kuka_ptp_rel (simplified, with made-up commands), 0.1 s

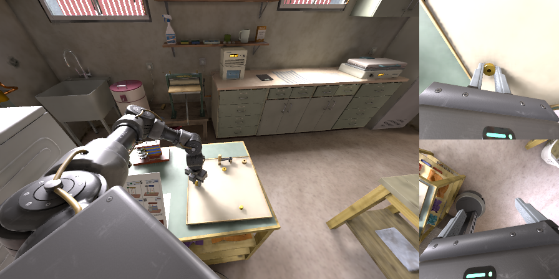R joints -26 135 18 109 -61 31 135, 450 -468 1202, 0 0 -100, 0 -100 0, 110. L joints 73 48 -112 98 -57 -15 -37, 445 362 824, 0 0 -100, 10 -100 0, 24. Torso joints 842. Base. Head 35 41. Camera 119 48 1545, 61 43 -66, 57 -82 0

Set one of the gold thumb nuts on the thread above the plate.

L: PTP_REL {A1 0.96, A2 0.48, A3 0.27, A4 1.25, A5 -1.12, A6 0.15, A7 0.80}
L: GRIP(0.0)
